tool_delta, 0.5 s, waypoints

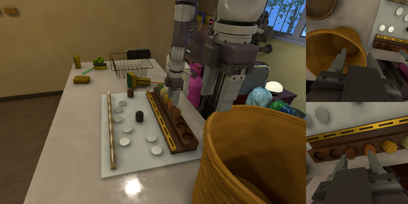R 111 433 709, 0 100 0, -24 0 97, 59. L 145 189 323, 0 100 0, -24 0 97, 59. Base. Camera 582, 2 54 84, 100 -3 0

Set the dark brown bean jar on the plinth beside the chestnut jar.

R594662502499500500500 L501500500500500500500 B500500500
